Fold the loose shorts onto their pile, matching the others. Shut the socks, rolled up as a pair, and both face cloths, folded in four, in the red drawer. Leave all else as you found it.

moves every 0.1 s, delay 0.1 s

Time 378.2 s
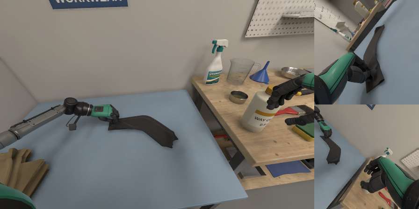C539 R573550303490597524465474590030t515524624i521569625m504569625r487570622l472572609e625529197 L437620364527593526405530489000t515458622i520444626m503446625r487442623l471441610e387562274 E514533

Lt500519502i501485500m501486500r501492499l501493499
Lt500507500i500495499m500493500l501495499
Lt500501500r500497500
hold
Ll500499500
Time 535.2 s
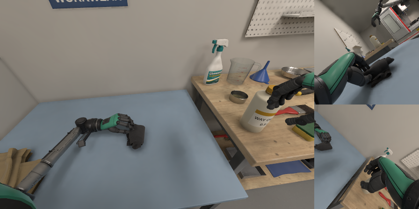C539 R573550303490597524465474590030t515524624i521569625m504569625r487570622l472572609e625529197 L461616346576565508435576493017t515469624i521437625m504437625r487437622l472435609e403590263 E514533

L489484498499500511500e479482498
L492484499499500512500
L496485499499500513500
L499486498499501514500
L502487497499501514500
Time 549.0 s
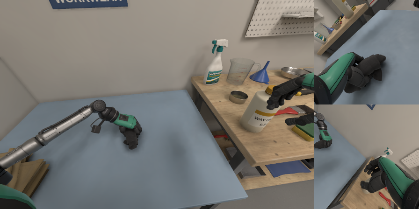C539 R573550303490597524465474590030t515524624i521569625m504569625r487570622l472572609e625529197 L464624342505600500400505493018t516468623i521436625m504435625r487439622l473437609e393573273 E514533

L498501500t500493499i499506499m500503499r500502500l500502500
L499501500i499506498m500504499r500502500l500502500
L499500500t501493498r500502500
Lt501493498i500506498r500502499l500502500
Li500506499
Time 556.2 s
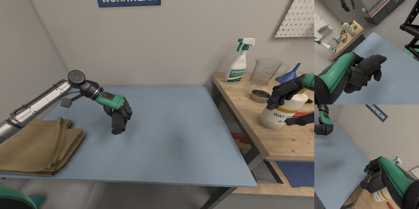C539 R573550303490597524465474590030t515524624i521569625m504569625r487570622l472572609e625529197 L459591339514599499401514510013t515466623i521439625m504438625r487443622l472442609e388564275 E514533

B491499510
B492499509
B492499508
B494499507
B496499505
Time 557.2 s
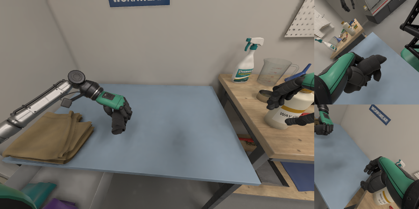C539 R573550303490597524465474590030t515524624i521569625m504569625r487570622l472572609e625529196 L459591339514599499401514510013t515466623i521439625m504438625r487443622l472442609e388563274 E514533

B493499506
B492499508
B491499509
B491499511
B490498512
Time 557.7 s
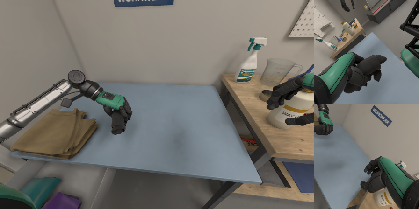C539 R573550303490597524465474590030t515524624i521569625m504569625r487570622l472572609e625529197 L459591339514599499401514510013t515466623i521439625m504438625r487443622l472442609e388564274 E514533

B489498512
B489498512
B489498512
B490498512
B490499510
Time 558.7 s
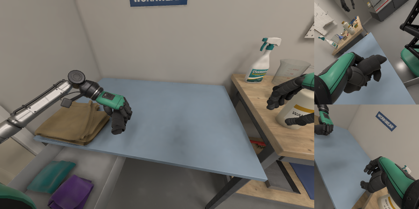C539 R573550303490596524465474590030t515524624i521569625m504569625r487570622l472572609e625529197 L459591339514599499401514510013t514466623i521439625m504438625r487443622l472442609e388564275 E514533

hold
B499500502
B498500503
B496499505
B494499506
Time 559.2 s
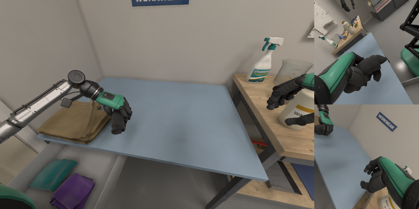C539 R573550303490597524465474590030t515524624i521569625m504569625r487570622l472572609e625529196 L459591339514599499401514510013t514466623i521439625m504438625r487443622l472442609e388564274 E514533

B493499508
B491499509
B491498510
B490498511
B490498511
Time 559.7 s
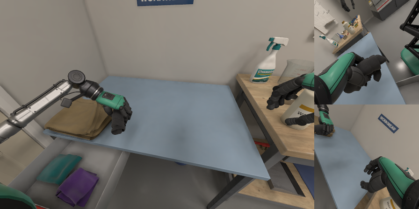C539 R573550303490597524465474590030t515524624i521569625m504569625r487570622l472572609e625529197 L459591339514599499401514510013t514466623i521439625m504438625r487443622l472442609e388564274 E514533

B489499512
B489499512
Li499506499 B489498512
B489498511
Lm500503500r500501500 B490498510
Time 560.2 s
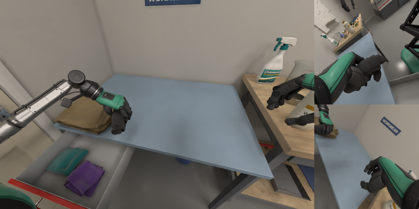C539 R573550303490597524465474590030t515524624i521569625m504569625r487570622l472572609e625529197 L459591339514599499401514510013t514466623i521439625m504438625r487443622l472442609e389564274 E514533

Lt502492498i500506498l500501500 B492499509
Lr500502500 B493499508
Lt502491498i500507498m501504499 B494500506
B496499504
B498499503
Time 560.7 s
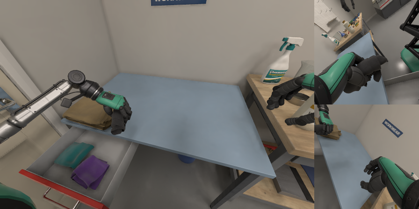C539 R573550303490597524465474590030t515524624i521569625m504569625r487570622l472572609e625529197 L459591339514599499401514510012t514467624i521440625m504440625r487444622l472443609e389564275 E514533

Lt502490497l500501500
Lr500502499 B499500501
B498500503
B495500505
B493499507
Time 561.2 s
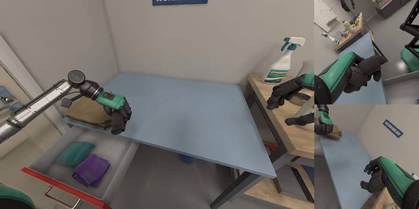C539 R573550303490597524465474590030t515524624i521569625m504569625r487570622l472572609e625529196 L459591339514599499401514510012t514466624i521440625m505440625r487445622l472444609e388564274 E514533

B492499508
B492498510
B491498510
B490498511
B489499512
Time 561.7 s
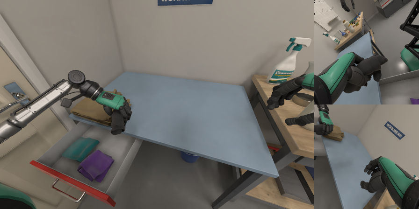C539 R573550303490597524465474590030t515524624i521569625m504569625r487570622l472572609e625529196 L459591339514599499401514510012t514466624i521440625m505440625r487445622l472444609e388564274 E514533

B489498512
B489498512
B489498511
B490499511
B491499510
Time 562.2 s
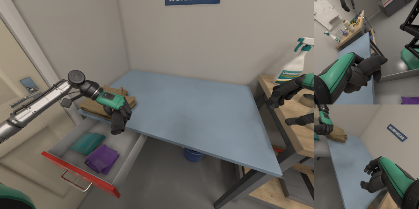C539 R573550303490597524465474590030t515524624i521569625m504569625r487570622l472572609e625529197 L459591339514599499401514510012t514466624i521440625m505440625r487445622l472444609e388564274 E514533

B492499509
B494499507
B496499505
B497499503
hold
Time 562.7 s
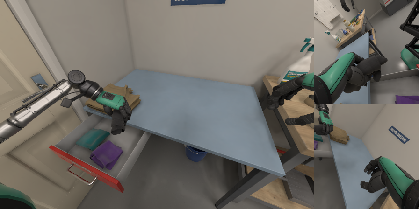C539 R573550303490596524465474590030t515524624i521569625m504569625r487570622l472572609e625529197 L459591339514599499401514510012t514466624i521440625m505440625r487445622l472444609e388564275 E514533

B498500502
B496500505
B493499508
B492499509
B492499508
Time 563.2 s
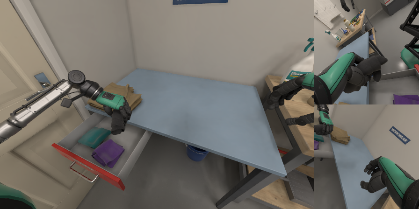C539 R573550303490597524465474590030t515524624i521569625m504569625r487570622l472572609e625529196 L459591339514599499401514510012t514466624i521440625m505440625r487445622l472444609e388564274 E514533

B494499505
hold
hold
hold
hold
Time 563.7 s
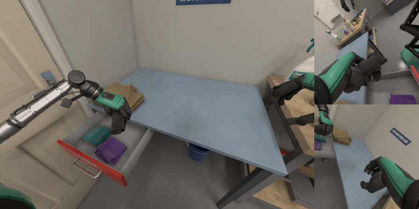C539 R573550303490597524465474590030t515524624i521569625m504569625r487570622l472572609e625529197 L459591339514599499401514510012t514466624i521440625m505440625r487445622l472444609e388564275 E514533

hold
hold
E510505
E535516
E565530
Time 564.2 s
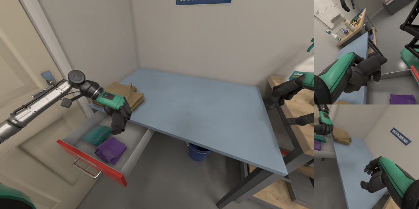C540 R574550302490597524466474590030t515524624i521569625m504569625r487570622l472572609e624529195 L461591339514599499402514512012t514466624i521440625m505440625r487445622l472444609e389563277 E515533

E587540
E587540
E564530
hold
hold
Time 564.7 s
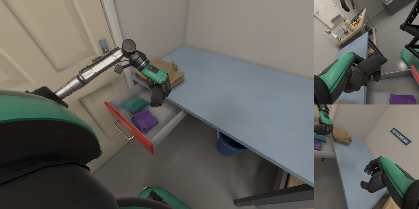C548 R596547273500597526501474597030t515524624i521569625m504569625r487570622l472572609e604526154 L504588348512599494412514546012t514466624i521440625m505440625r487445622l472444609e414560315 E536543

hold
hold
hold
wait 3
L499509502500501500500
L498518504499502499500
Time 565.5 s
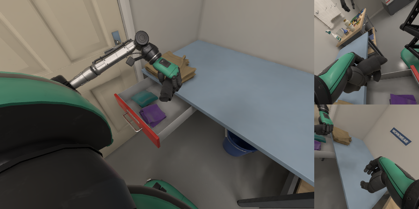C549 R597547270500597526504474596030t515524624i521569625m504569625r487570622l472572609e602526151 L508589348512599494414514549012t514466624i521440625m505440625r487445622l472444609e417560318 E538544

L497525505499503499500
L497524505499503499500
L497524505500503499500
L498524504500503499500
L499524504499503499500
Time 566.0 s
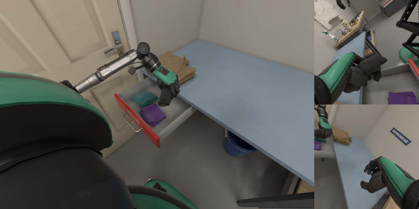C549 R597547270500597526504474596030t515524624i521569625m504569625r487570622l472572609e602526151 L506601351514599492417516554012t514466624i521440625m505440625r487445622l472444609e419565317 E538544

L499524504499503499500
L499524504499503499500
L499524504500503499500
L500523504500503499500
L500523504500503499500
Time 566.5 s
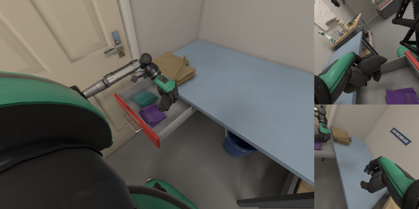C549 R597547270500597526504474596030t515524624i521569625m504569625r487570622l472572609e602526151 L506613353515598489421518558012t514466624i521440625m505440625r487445622l472444609e423570316 E538544

L501524503499503499500
L501524502499503499500
L501524503
L501523503500502499500
L501524503499502499500
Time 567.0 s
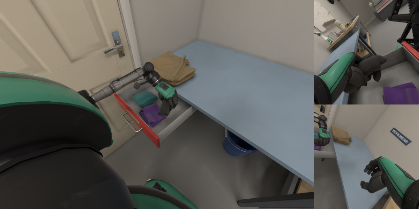C549 R597547270501597526504474596030t515524624i521569625m504569625r487570622l472572609e602526151 L506626354516598487424520561012t515466623i521440625m505440625r487445622l472444609e429575316 E538544

L502524503499502499500
L503524503499502499500
L503523503500502499500
L504523503499502499500
L505523504499501498500
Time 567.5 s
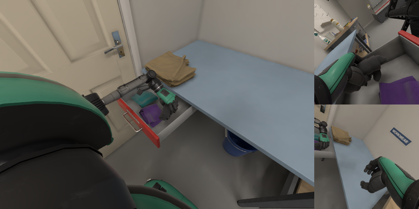C549 R597547270501597526504474596030t515524624i521569625m504569625r487570622l472572609e602526151 L508638356517597485426523563011t515466623i521440625m505440625r487445622l472444609e437578316 E538544

L507523504499501498500
L507522503499501498500
L505513502
hold
hold
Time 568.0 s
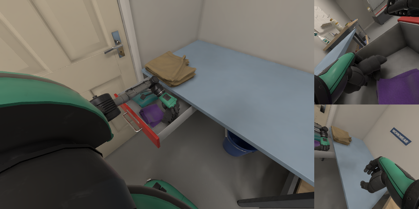C549 R597547270500597526504474596030t515524624i521569625m504569625r487570622l472572609e602526151 L510646357520596483428526564011t515466623i521440625m505440625r487445622l472444609e446580317 E538544

L499500500
hold
hold
hold
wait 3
L501502499
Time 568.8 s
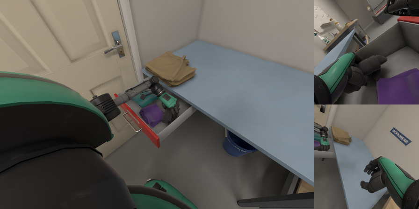C549 R597547270500597526504474596030t515524624i521569625m504569625r487570622l472572609e602526151 L510646357520597483428526564011t515466623i521440625m505440625r487445622l472444609e446580317 E538544

L502504499
L502505498
L502505499
L502505498
L503504498
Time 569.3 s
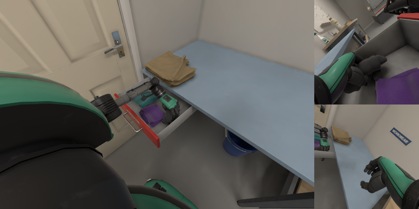C549 R597547270500597526504474596030t515524624i521569625m504569625r487570622l472572609e602526151 L511648357520597483428526564011t515466623i521440625m505440625r487445622l472444609e447581317 E538544

L503504498
L503505498
L503504498
L503504497
L503503497
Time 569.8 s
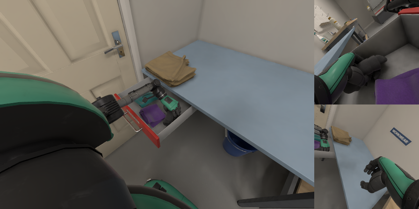C549 R597547270500597526504474596030t515524624i521569625m504569625r487570622l472572609e602526151 L513651356520597483428526564011t515466623i521440625m505440625r487445622l472444609e449581316 E538544

L503504497
L503504497
L503504498
L502505498
L501505499
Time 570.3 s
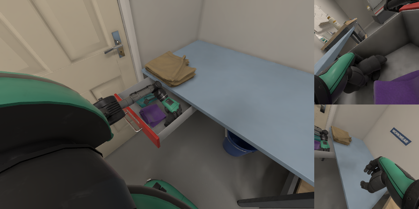C549 R597547270500597526504474596030t515524624i521569625m504569625r487570622l472572609e602526151 L514653354520597483428526564011t515466623i521440625m505440625r487445622l472444609e450582316 E538544

L500500500
hold
hold
hold
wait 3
L500498500500500501500t501495499i500503499m500500499r500497501l500497501
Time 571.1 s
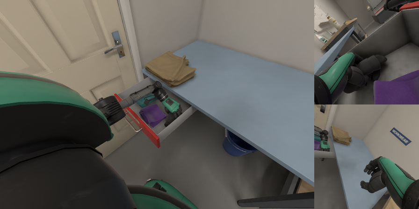C549 R597547270500597526504474596030t515524624i521569625m504569625r487570622l472572609e602526151 L514653354520597483428526564011t515466623i521440625m505440625r487445622l472444609e450582316 E538544

L500497500t500509501i500490500m499489500r500489501l499487502
L499497500t500523501i500478500m499478500r500477501l499478502
L499498501t500525501i500476500m500481500r501475500l499475500
L500497501t500522500i500482500m500484500l501482498
Lt500519499i500492499m500483499r500488499l502488498
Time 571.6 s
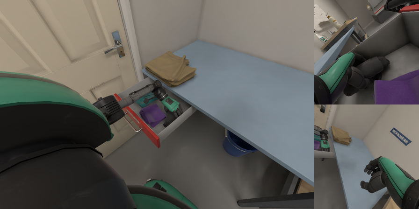C549 R597547270501597526504474596030t515524624i521569625m504569625r487570622l472572609e602526151 L514651355519597483427525564050t515484624i521416626m504424625r488419623l471417611e450582316 E538544

L501499499500501500500t500516499m500483499r500494499
L501499498t500514499m500484499
L502499498m501485498
L502499497t499509499
L502499497t499507499
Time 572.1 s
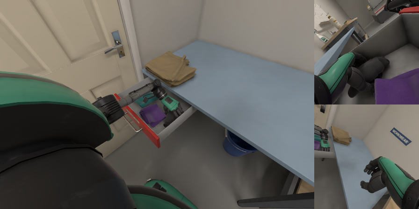C549 R597547270501597526504474596030t515524624i521569625m504569625r487570622l472572609e602526151 L513651356519597483427525564070t515498624i521413625m504414625r488413622l473411609e449581316 E538544

L503498497t499499500i500503500m500498500r500504500l500504500
L503498497t500490501i500506500m500502500r500507500l500507500
L503497497t500485501i499507500m500504500
L502498498t501486500i500506500m500504500r500505500l500504500
L501498499t500502500i500495500m500495500r500494500l500495500
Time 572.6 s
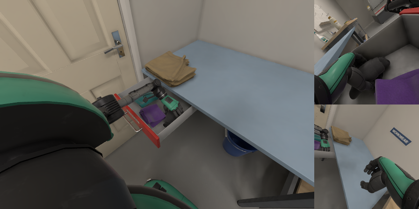C549 R597547270501597526504474596030t515524624i521569625m504569625r487570622l472572609e602526151 L513650356519597483427526564052t515486624i521420625m504419625r488420622l473418609e449581316 E538544

L500498500m500493501
L500498500m501492500
L501497500m501494500l500498500
Lm501495500
Ll500499500
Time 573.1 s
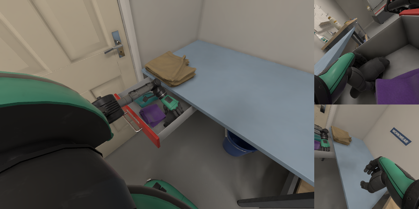C549 R597547270500597526504474596030t515524624i521569625m504569625r487570622l472572609e602526151 L513650356519597483428525564064t515493624i521414625m504414625r488413622l472411609e449581316 E538544

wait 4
Lm500495500
hold
Lm499495500
hold
L500498500t500503500i500497500m499492500r500497500l500497499
L500496503
L500494505500500499500m500492499l500498499
L500493505
L499493504
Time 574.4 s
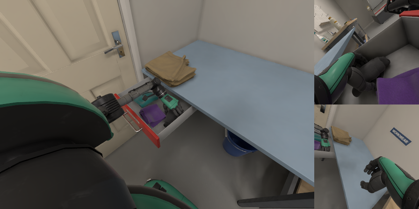C549 R597547270500597526504474596030t515524624i521569625m504569625r487570622l472572609e602526151 L512648357519597483428526564072t515495624i521411625m504408625r488411622l473409608e449580317 E538544

L499492503m500499500
L499492503m500504501l500501501
L498492502m500505501
L498491502l500501500
L498491501l500499500
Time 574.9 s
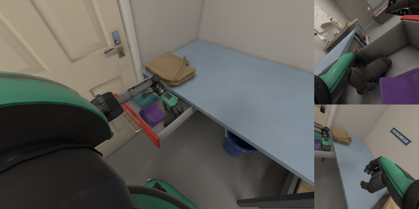C549 R597547270500597526504474596030t515524624i521569625m504569625r487570622l472572609e602526151 L512644359519597483428526564071t515496624i521411625m504409625r488410622l472409609e448579318 E538544

L499491501
L499492500l501500500
L499492500l501500500
L498492500
L498491501l499499500
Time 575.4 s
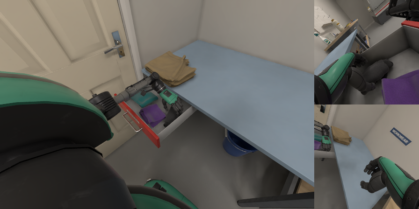C549 R597547270500597526504474596030t515524624i521569625m504569625r487570622l472572609e602526151 L511640359519597483428526564071t515496624i521411625m504410626r488410622l473409608e445579318 E538544

L498492500
L498492500
L498492499499499500500
L497492499
L497492499
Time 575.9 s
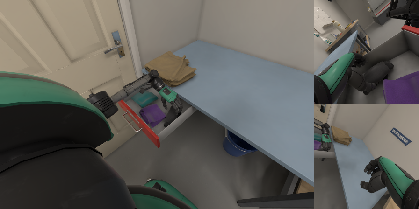C549 R597547270500597526504474596030t515524624i521569625m504569625r487570622l472572609e602526151 L510636359520596482427526563071t515496624i521411625m504410626r488410622l472408608e443578318 E538544

L496493498500499499500
L496493498
L495493497
L495492497499499500500
L495493497
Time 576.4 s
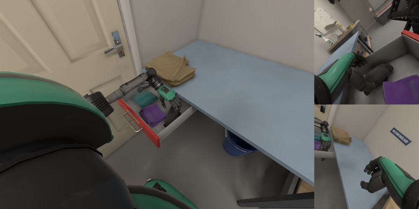C549 R597547270500597526504474596030t515524624i521569625m504569625r487570622l472572609e602526151 L508633358520596483427527563071t515496624i521411625m504410626r488410622l472408608e438578317 E538544

L495493497
L496494497
L498497498500500499500
L499499500
hold
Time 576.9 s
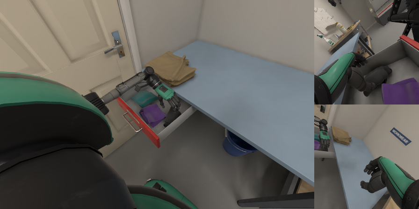C549 R597547270500597526504474596030t515524624i521569625m504569625r487570622l472572609e602526151 L507630357521596482426528562071t515496624i521411625m504410626r488410622l472408608e435578316 E538544

hold
L491488498499495499500t500497500i500504501m500502500r500502500l500502501
L482477496498491499500t500492500i500510501m500508500r500508500l501508501
L475473494498489498500t500488500i500513500m500512500r500512500l501512501e456487488
L474477493498489497500t500488500i500511500m500512500r500512500l500511500
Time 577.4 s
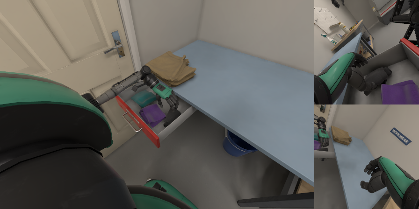C549 R597547270500597526504474596030t515524624i521569625m504569625r487570622l472572609e602526151 L501623356525595483421530554056t515489624i521419626m504417626r488417622l473416610e425575313 E538544

L473483493498488497500t500489500i500511500m500512500r500512500l500510499
L472488493498487498500t500490500i500512500m500513500r500512500l500510500
L471493492499487498500t500491500i500513500m500513500r500512500l500512500
L469495491499486497500t500490500i500507500m500511500r500507500l500511500
L467496490499486497500t500491500i500505500r500505500l500505500
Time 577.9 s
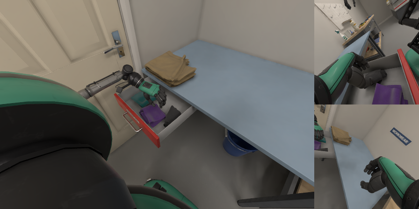C549 R597547270500597526504474596030t515524624i521569625m504569625r487570622l472572609e602526151 L489617352531594487414534537026t515475624i521436626m504434626r488434622l473432609e405566303 E538544

L466497489499486497500t500498499i500503499m500502499r500504500l500503500
L465498489499486497500t500494498i500506498m500503498r500503500
L464498489499486497500t500498500i500501500m500501500
L464498489499486498500t500497500i500501500m500501500
L464499488499486498500t500495499i500502500m500501500
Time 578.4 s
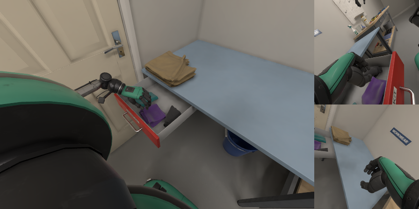C549 R597547270500597526504474596030t515524624i521569625m504569625r487570622l472572609e602526151 L472615347539592495409540515012t515467624i521441625m504440625r488439622l472436609e394566282 E538544

L465499487499486498500t500500501i500499500m500499500e492503455
L467499487499486497500t500501501e494501456
L470499487499486497500
L472501487499486497500
L473502486500486498500
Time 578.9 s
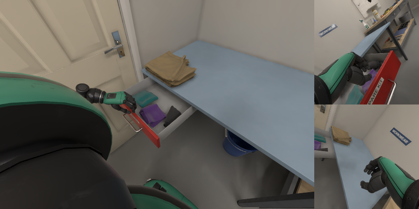C549 R597547270500597526504474596030t515524624i521569625m504569625r487570622l472572609e602526151 L456615341544590504411544492013t515467624i521439625m504439625r488439622l472436609e392568260 E538544

L474506486500486498500e510508459
L475515485500486498500e517515460
L477523485501487497500e519515464
L480529486501487497500
L485530489501487498500
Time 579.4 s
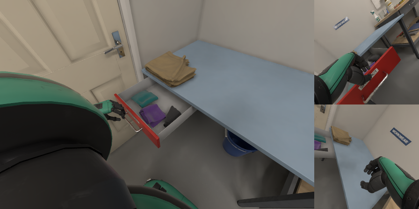C549 R597547270500597526504474596030t515524624i521569625m504569625r487570622l472572609e602526152 L443622335546588516417548471013t515467625i521439625m504439625r488439622l472436609e399573241 E538544

L492531493500489499500
L496531497500493499500
L499532499500496499500
L499534499501497499500
L500534499501497500500e510513504
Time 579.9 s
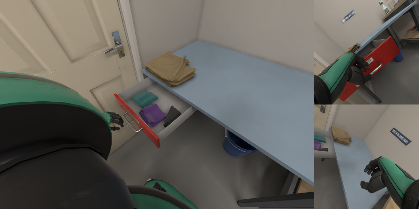C549 R597547270500597526504474596030t515524624i521569625m504569625r487570622l472572609e602526151 L440638332545586523424551460013t515467625i521439625m504439625r488439622l472436609e406580237 E538544

L500534499500497500500e510512505
L502533501500497500500e510513509
L504531503
L503520503
hold
